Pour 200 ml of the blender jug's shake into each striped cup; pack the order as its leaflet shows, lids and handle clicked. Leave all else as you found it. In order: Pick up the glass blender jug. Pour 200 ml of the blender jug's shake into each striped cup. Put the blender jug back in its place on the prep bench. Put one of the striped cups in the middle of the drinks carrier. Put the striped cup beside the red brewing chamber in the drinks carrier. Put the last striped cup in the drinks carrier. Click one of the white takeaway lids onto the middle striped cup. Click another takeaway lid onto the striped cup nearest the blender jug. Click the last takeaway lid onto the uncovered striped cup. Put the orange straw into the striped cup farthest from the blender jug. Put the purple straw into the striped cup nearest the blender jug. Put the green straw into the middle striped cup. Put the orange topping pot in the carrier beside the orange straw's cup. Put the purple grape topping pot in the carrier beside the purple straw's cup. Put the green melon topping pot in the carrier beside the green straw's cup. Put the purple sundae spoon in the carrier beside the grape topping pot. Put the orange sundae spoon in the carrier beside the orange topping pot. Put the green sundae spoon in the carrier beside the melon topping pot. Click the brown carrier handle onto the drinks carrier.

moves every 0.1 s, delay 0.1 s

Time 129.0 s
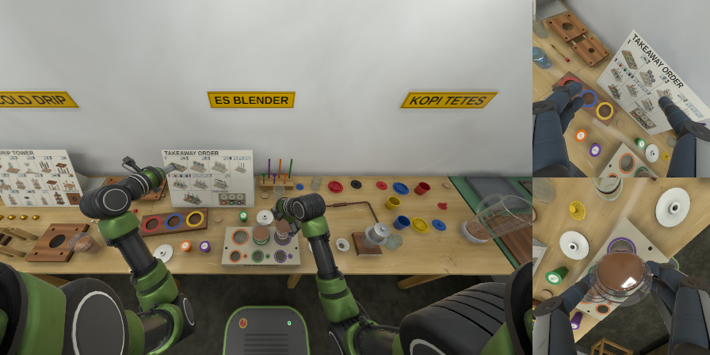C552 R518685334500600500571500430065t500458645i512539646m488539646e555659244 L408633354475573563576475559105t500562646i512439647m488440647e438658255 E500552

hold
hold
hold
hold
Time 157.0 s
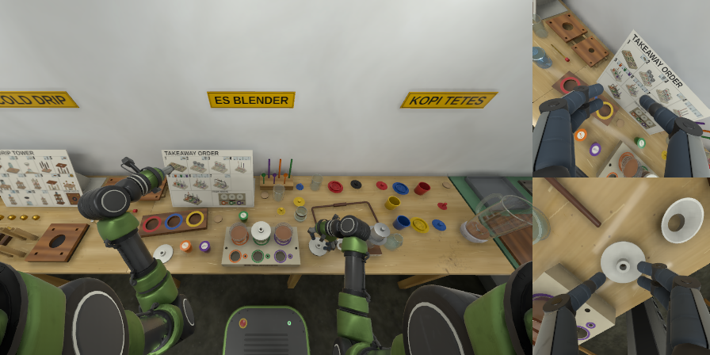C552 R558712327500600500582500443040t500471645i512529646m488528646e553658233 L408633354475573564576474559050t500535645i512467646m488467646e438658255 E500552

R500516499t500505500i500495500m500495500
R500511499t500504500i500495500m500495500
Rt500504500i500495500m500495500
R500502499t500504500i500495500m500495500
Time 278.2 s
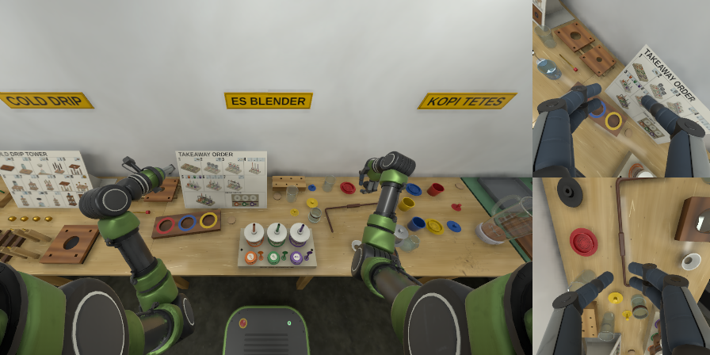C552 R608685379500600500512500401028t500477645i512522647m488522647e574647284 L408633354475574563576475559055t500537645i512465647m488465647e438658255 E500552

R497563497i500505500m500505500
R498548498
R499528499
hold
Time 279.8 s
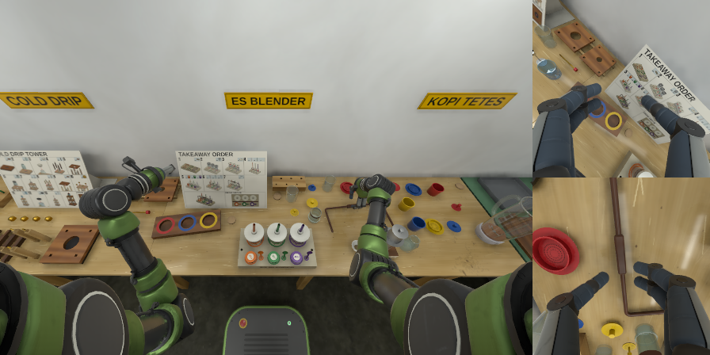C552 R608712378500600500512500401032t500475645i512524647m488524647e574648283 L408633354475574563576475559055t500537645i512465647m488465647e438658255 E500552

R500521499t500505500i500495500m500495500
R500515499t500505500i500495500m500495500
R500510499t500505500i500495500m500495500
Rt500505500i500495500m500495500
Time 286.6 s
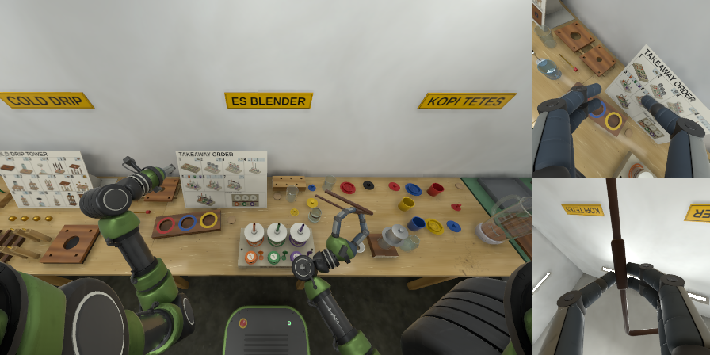C552 R568638322538449577410500544011t500486645i512514646m488514646e573652212 L408633354475574563576475559055t500537645i512465647m488465647e438658255 E500552

R477501487483497474500
R476502488483497474500
R475504489484496474500
R474505490485496473500
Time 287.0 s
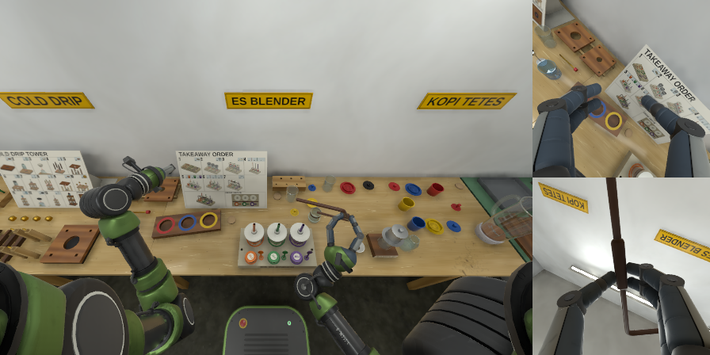C552 R559639318521457588415536537011t500486645i512514646m488514646e582647207 L408633354475574563576475559055t500537645i512465647m488465647e438658256 E500552

R473506491486495473500
R470508492486495472500
R467510494487495472500
R464512495488494471500
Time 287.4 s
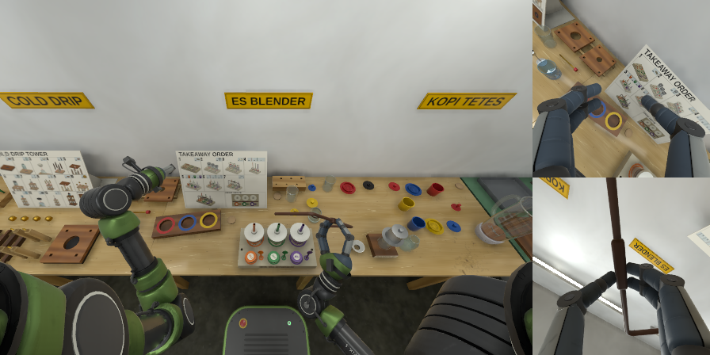C552 R549642316504470595430567524011t500486645i512514646m488514646e590643206 L408633354475574563576475559055t500537645i512465647m488465647e438658256 E500552

R461516497489494471500
R457520499489494471500
R450527501490496471500
R445534503491499471500
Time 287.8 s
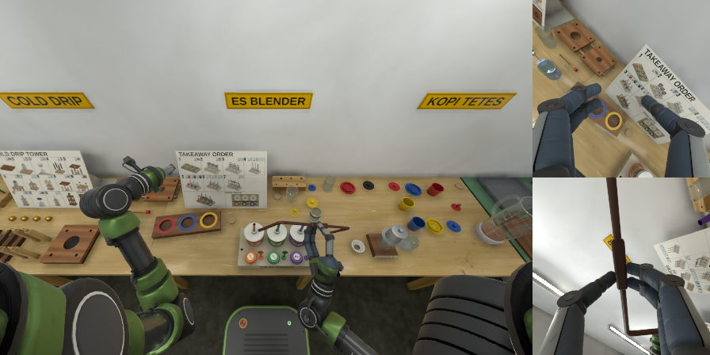C552 R537647315491483598453587511011t500486645i512514646m488514646e595643209 L408633354475574563576475559055t500537645i512465647m488465647e438658256 E500552

R442542505491503472500
R443547507492507474500
R451549507493509479500
R462549506495510484500
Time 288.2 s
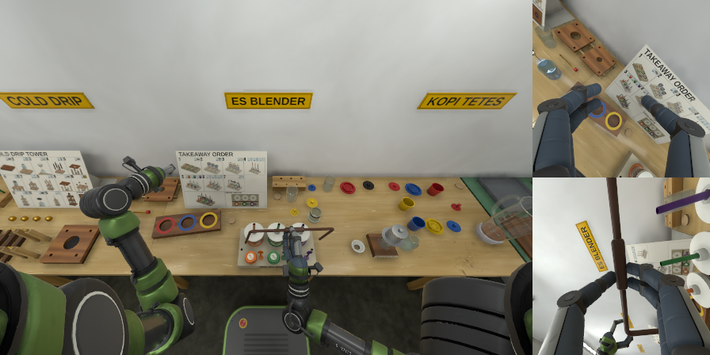C552 R515663317491498600488599501011t500486645i512514646m488514646e588651228 L408633354475574563576475559055t500537645i512465647m488465647e438658256 E500552

R477544503497507490500
R488537501498504495500
R497523499
hold
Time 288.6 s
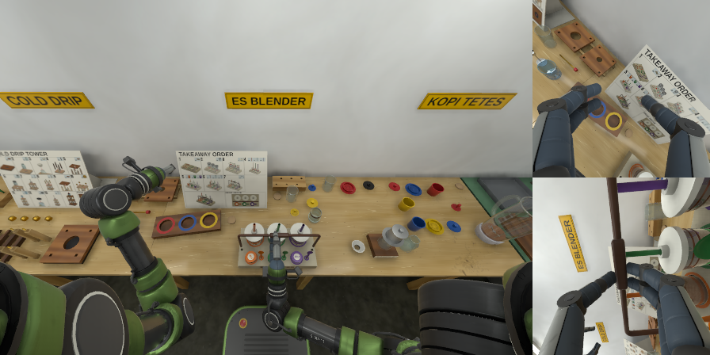C552 R508678319500502600500600498011t500486645i512514646m488514646e579655234 L408633354475574563576475559055t500537645i512465647m488465647e438658255 E500552

hold
hold
hold
hold
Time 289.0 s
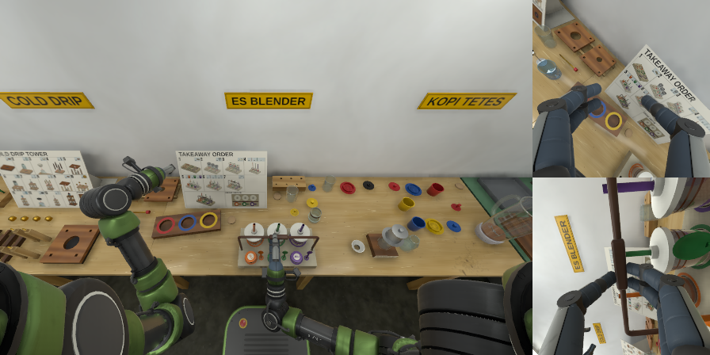C552 R508680319500503600499600497011t500486645i512514646m488514646e578655234 L408633354475574563576475559055t500537645i512465647m488465647e438658256 E500552

hold
R500504499499500499500
R500508499
R499509499
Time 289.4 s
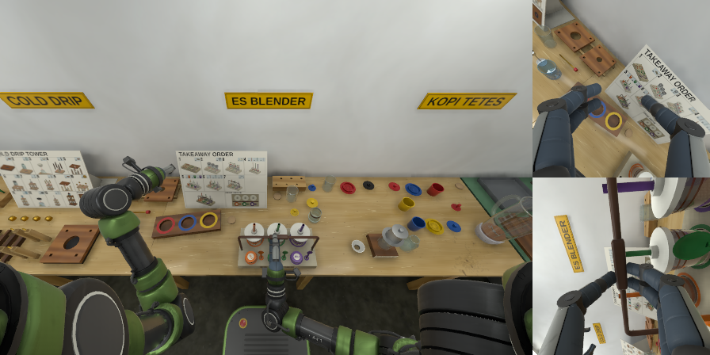C552 R508680319500503600500600497011t500486645i512514646m488514646e578656234 L408633354475574563576475559055t500537645i512465647m488465647e438658256 E500552

R500508499
R500507499
R500508499
hold
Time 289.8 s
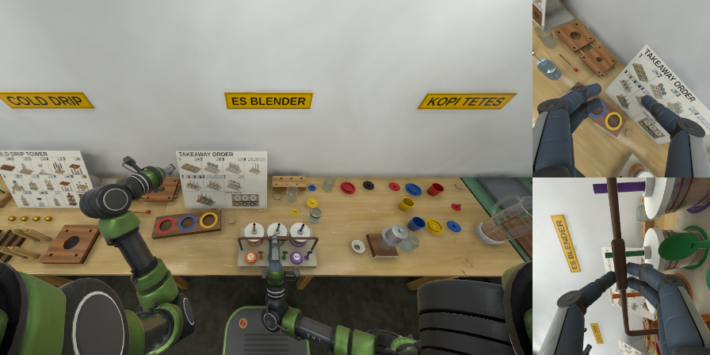C552 R507683319500503600500600497011t500486645i512514646m488514646e577656235 L408633354475574563576475559055t500537645i512465647m488465647e438658256 E500552

hold
hold
hold
R502496499
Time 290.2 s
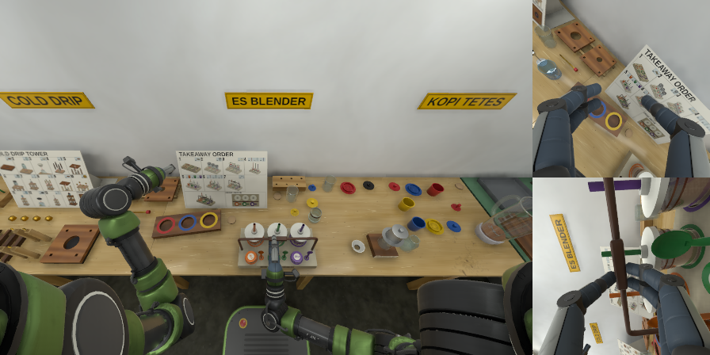C552 R507684319499503600500600497011t500486645i512513646m488514646e577656235 L408633354475574563576475559055t500537645i512465647m488465647e438658256 E500552

R502492499
R502489498
R501489499
R501492499
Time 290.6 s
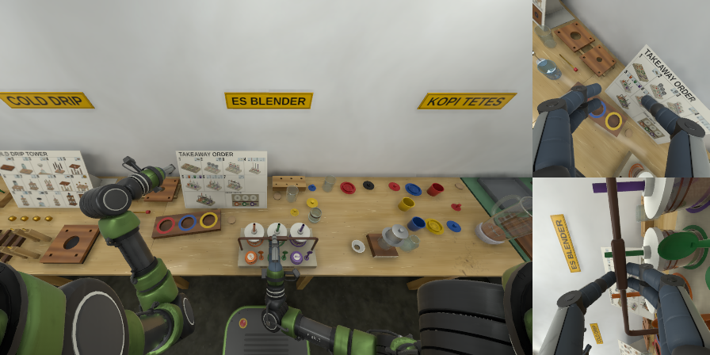C552 R507682318500504600500600496011t500486645i512514646m488514646e578656234 L408633354475574563576475559055t500537645i512465647m488465647e438658255 E500552

R500495499
hold
hold
hold
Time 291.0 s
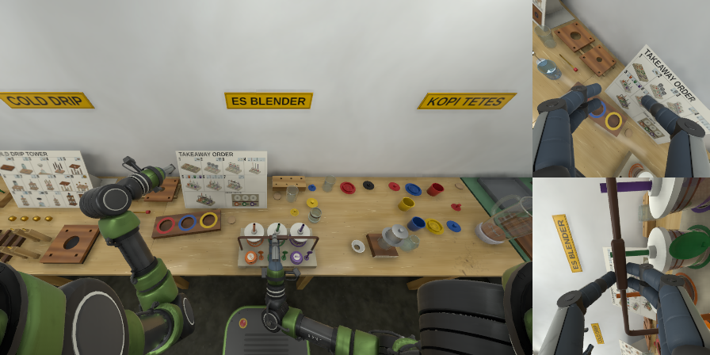C552 R507680319500504600500600496011t500486645i512514646m488514646e578656234 L408633354475574563576475559055t500537645i512465647m488465647e438658256 E500552

R501502499
R501505499
R501506499
R500506499
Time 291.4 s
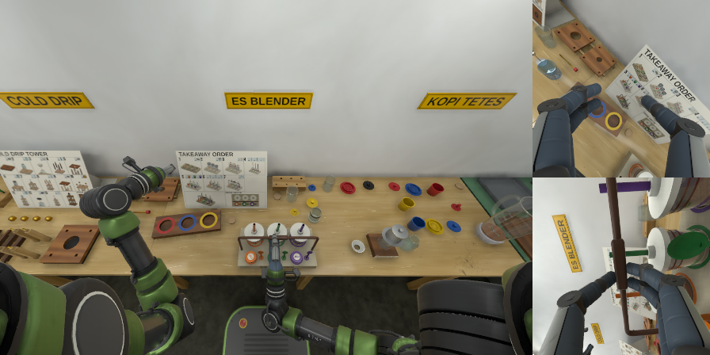C552 R507682319500504600500600496011t500486645i512514646m488514646e578656235 L408633354475574563576475559055t500537645i512465647m488465647e438658256 E500552

R500507499
R500508499
hold
hold
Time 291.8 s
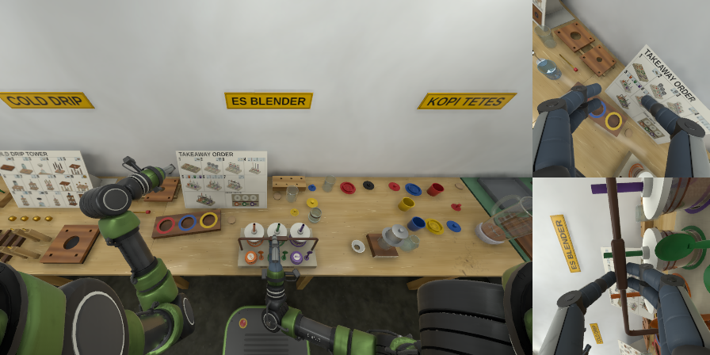C552 R507684319500504600500600496011t500486645i512514646m488514646e577656235 L408633354475574563576475559055t500537645i512465647m488465647e438658256 E500552

hold
hold
R501505499t500521489i500483492m500481491
R501511499t500526486i500479491m500478490
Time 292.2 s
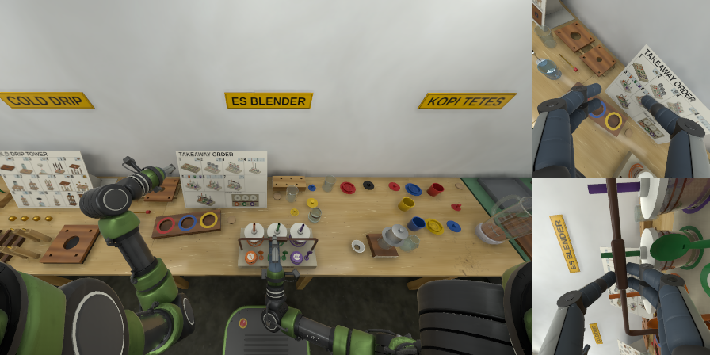C552 R507684319500504600500600496011t500486645i512514646m488514646e577656235 L408633354475574563576475559055t500537645i512465647m488465647e438658256 E500552

R500515499i500478490m500478489
R500514499
R500511499
R500509499
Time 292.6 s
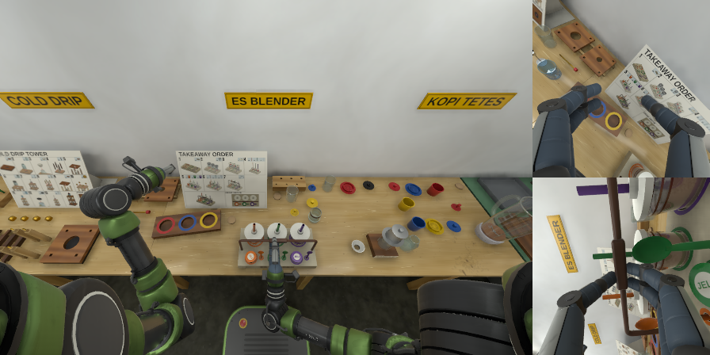C552 R507689318500504600500600496010t500487644i512513646m488513646e574657236 L408633354475574563576475559055t500537645i512465647m488465647e438658256 E500552

R500509499
R500509499
R501510499
R501512499t500527485i500481491m500480490
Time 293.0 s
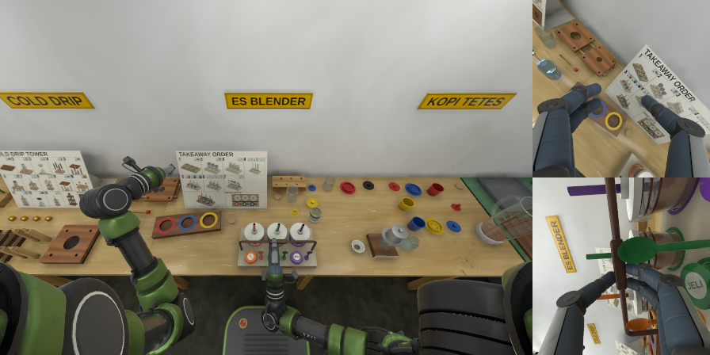C552 R507692319500503600500600497010t500485645i512511646m488512645e572657237 L408633355475574563576475559055t500537645i512465647m488465647e438658256 E500552

R501514499
R501515499
R501514499498500499500t500532484m500484492
hold
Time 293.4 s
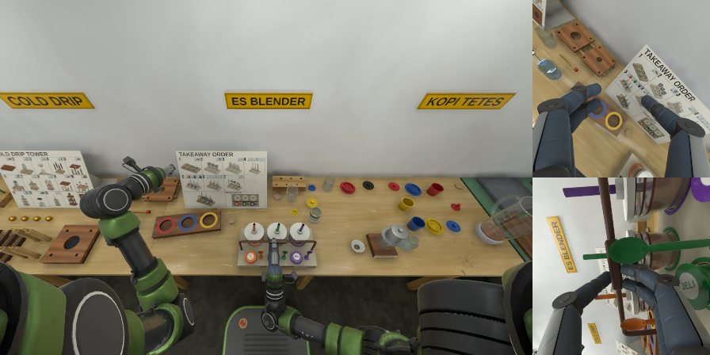C552 R507693319500501600499600499010t500478646i512505644m488505643e570658238 L408633355475574563576475559055t500537645i512465647m488465647e438658256 E500552

Rt500536483
Rt500537482m500489494
hold
R501508501t500529488i500492495m500492495
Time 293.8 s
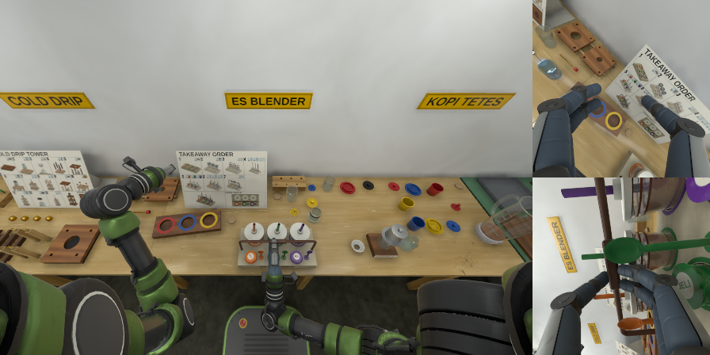C552 R507694319500501600499600499010t500477646i512504643m488504643e570658238 L408633355475574563576475559055t500537645i512465647m488465647e438658256 E500552

R501501501t500510497i500497498m500497498
R501494501t500499500i500501500m500501500
R501491500t500498500i500502500m500502500
R500491499t500496500i500503500m500503500
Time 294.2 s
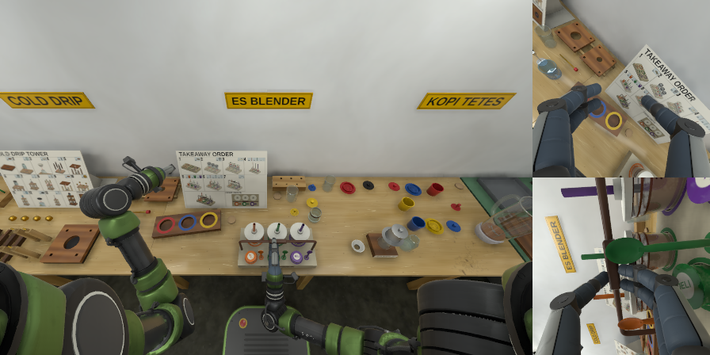C552 R507693318500503600500600497013t500476646i512506644m488506644e572657237 L408633355475574563576475559055t500537645i512465647m488465647e438658256 E500552

R500492496t500495500i500502499m500502499
R500494493500500500500t500491500i500517501m500517501
R501494486t500495499i500520501m500520501
R501493479t500500499i500520501m500520501
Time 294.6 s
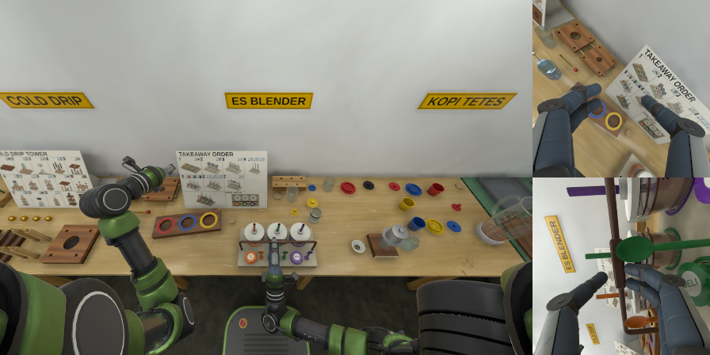C552 R507691317500504600500600496031t500469646i512518645m488518645e574657237 L408633354475574563576475559055t500537645i512465647m488465647e438658255 E500552

R501487471i500508501m500509501
R500479464i500501501m500501501
R500467457i500497501m500497501
R500459454
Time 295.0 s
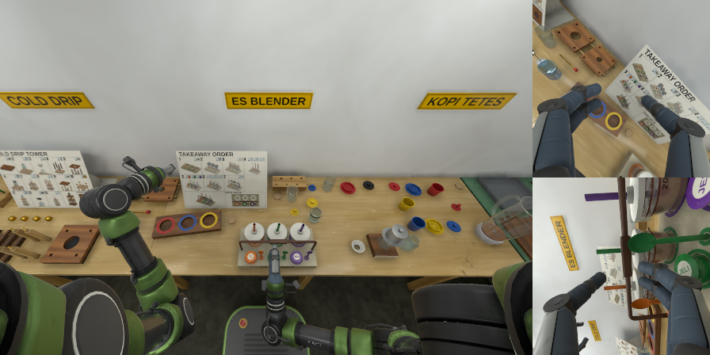C552 R507686307500504600501600496043t500470645i512530646m488530646e581655241 L408633354475574563576475559055t500537645i512465647m488465647e438658256 E500552

R501456456
R501459462
R501468473
R500477483
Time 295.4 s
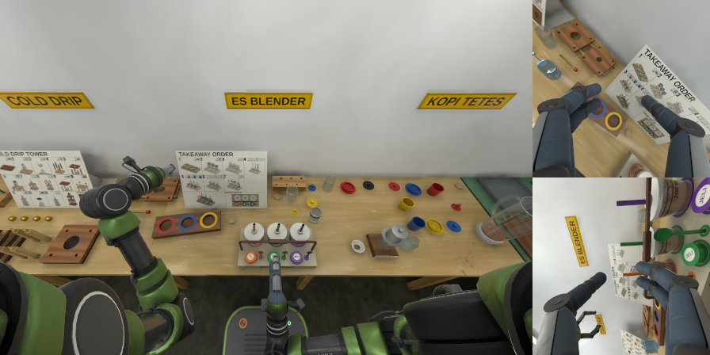C552 R507672293500505600501600495041t500471645i512528647m488528647e586653249 L408633354475574563576475559055t500537645i512465647m488465647e438658256 E500552

R500487491
hold
hold
hold
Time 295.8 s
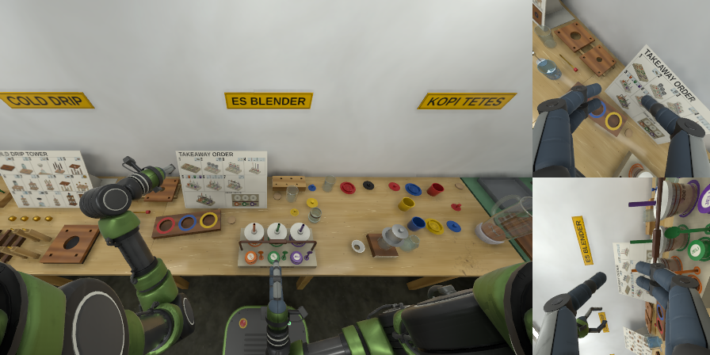C552 R507667290500504600501600496041t500471645i512528647m488528647e587653250 L408633354475574563576475559055t500537645i512465647m488465647e438658256 E500552

hold
hold
hold
R500500499
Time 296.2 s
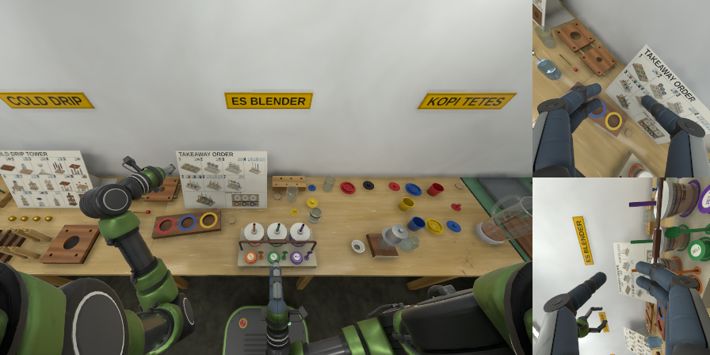C552 R507667290500504600501600496041t500471645i512528647m488528647e587653250 L408633354475574563576475559055t500537645i512465647m488465647e438658256 E500552

hold
hold
R500500499
hold
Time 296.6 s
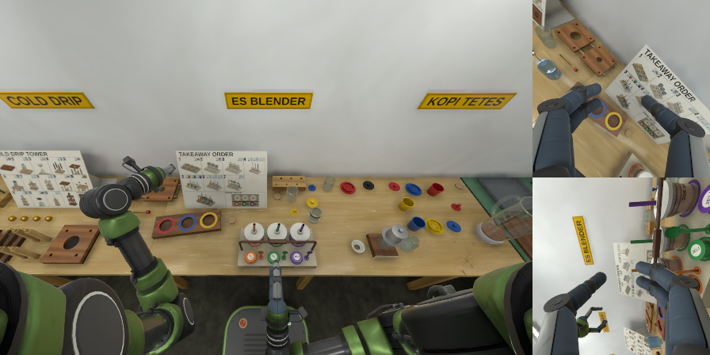C552 R507667290500504600501600496041t500471645i512528647m488528647e586653250 L408633354475574563576475559055t500537645i512465647m488465647e438658256 E500552

hold
hold
hold
hold
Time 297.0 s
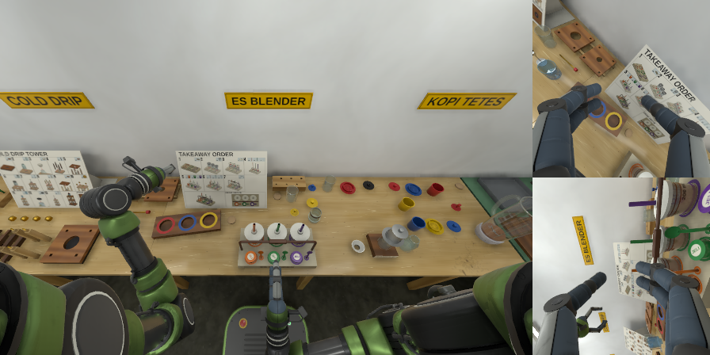C552 R507667290500504600501600496041t500471645i512528647m488528647e586653250 L408633354475574563576475559055t500537645i512465647m488465647e438658256 E500552

hold
hold
hold
hold
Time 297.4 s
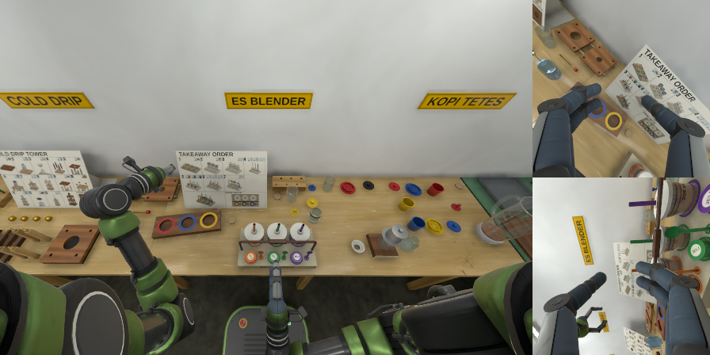C552 R507667290500504600501600496041t500471645i512528647m488528647e586653250 L408633354475574563576475559055t500537645i512465647m488465647e438658256 E500552

hold
hold
hold
hold
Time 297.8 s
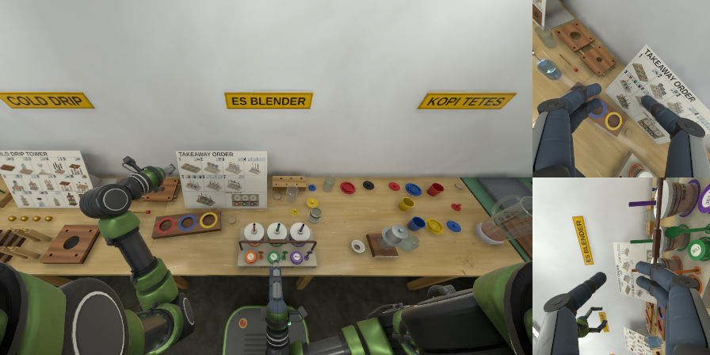C552 R507667290500504600501600496041t500471645i512528647m488528647e586653250 L408633354475574563576475559055t500537645i512465647m488465647e438658256 E500552

done
